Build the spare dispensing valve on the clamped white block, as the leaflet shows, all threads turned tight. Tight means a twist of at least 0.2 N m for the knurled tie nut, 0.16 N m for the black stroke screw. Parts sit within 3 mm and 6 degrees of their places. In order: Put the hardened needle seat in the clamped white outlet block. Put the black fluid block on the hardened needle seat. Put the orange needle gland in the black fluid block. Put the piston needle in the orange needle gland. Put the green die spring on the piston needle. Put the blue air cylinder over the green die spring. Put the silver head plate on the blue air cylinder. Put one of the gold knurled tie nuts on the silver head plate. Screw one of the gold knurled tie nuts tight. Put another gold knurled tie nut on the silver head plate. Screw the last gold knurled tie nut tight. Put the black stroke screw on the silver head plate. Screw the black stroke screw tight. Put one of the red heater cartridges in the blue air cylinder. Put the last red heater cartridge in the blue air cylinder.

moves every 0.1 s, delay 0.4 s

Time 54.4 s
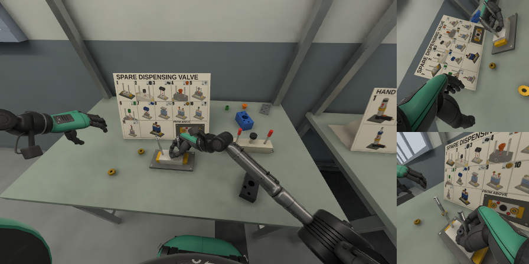C546 R473612332430566471465504593005t516533624i515561625m507545562r490543556l478542551e573595263 L397591339484594530429510430069t515495625i521411626m504411625r488410622l472409609e394585235 E506541

R500496499
R499496500
hold
R500499500
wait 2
R500500500500501501500
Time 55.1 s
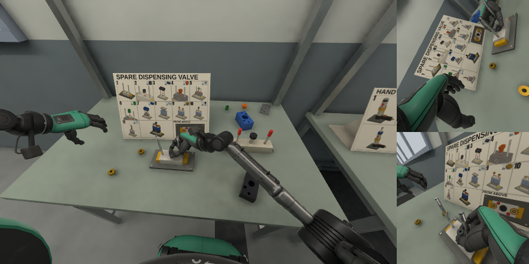C547 R473611332430566471465504593005t516533624i515561625m507545562r490543556l478542551e573595263 L397592339484594530429510430069t515495625i521411626m504411625r488410622l472409609e394585235 E506541

R500502500
hold
R500502500
R500502500
R500503500
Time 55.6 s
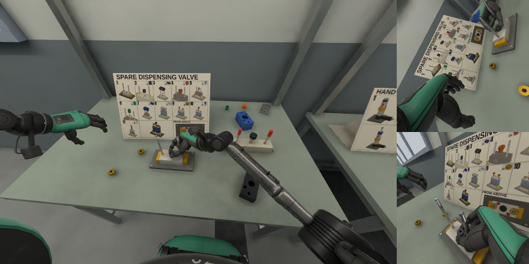C547 R473611332430565471465504594005t515533624i515561625m507545562r490543556l478542551e573595263 L397592339484594530429510430069t515495625i521411626m504411625r488410622l472409609e394585235 E506541

R500503500
R500500500
hold
hold
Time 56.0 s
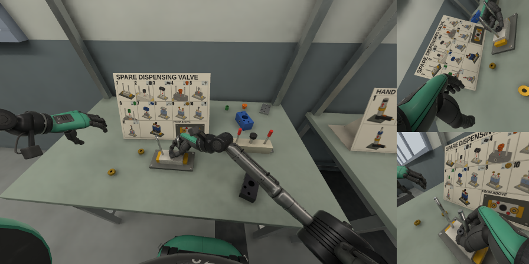C546 R473612332430565471465504594005t516533624i515561625m507545562r490543556l478542551e573595262 L397591339484594530429510430069t515495625i521411626m504411625r488410622l472409609e394585235 E506541

hold
hold
hold
R499497500
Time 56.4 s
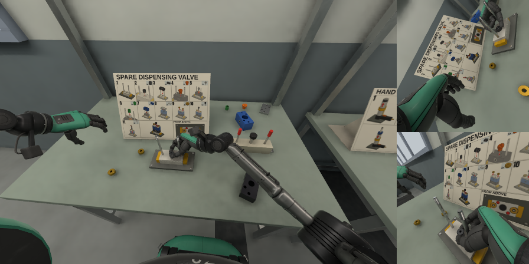C546 R473612332430565471465504594005t515533624i516560625m507545562r490543556l478542551e573595262 L397592339484594530429510430069t515495625i521411626m504411625r488410622l472409609e394585235 E506541

R499495499
hold
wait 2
R501500501
R501501502501500499500
